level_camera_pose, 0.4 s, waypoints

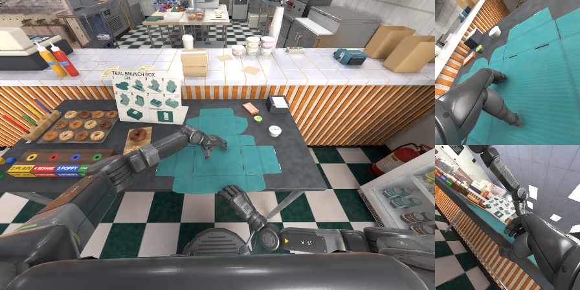R 36 650 224, -49 65 58, -41 -76 50, 35, tips 15 22 124, 21 72 125, 4 72 125, -12 72 122, -27 74 109. L -7 640 458, 2 100 2, -86 3 -51, 96, tips 16 13 123, 21 -106 124, 4 -105 125, -13 -107 122, -28 -104 102. Base. Head -1 51. Camera 655, 0 78 62, 100 0 0
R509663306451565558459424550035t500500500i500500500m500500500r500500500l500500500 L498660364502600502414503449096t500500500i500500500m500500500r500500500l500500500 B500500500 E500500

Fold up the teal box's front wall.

L497662363500600500414500450087t501495501m500504503 E501500
